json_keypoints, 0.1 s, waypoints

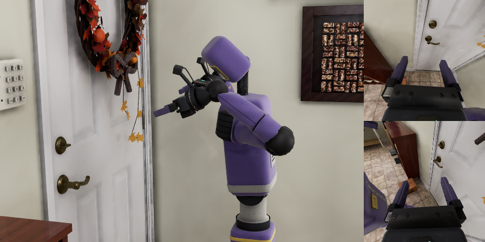R 271 -133 1204, 45 85 -27, 89 -44 12, 68. L 212 321 1208, 93 -9 -35, -7 -100 7, 68. Camera -318 1790 1446, 30 -94 -17, -95 -30 -2
{"right": {"points": [216.3, -234.6, 1236.3, 231.4, -113.6, 1198.1, 309.8, -151.9, 1209.0]}, "left": {"points": [99.8, 331.3, 1250.3, 208.8, 277.2, 1211.2, 214.6, 364.8, 1205.1]}}

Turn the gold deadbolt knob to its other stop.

{"right": {"points": [216.5, -234.8, 1236.0, 231.6, -113.8, 1197.9, 310.1, -152.1, 1208.8]}, "left": {"points": [104.8, 326.7, 1246.6, 213.8, 272.6, 1207.5, 219.6, 360.2, 1201.5]}}
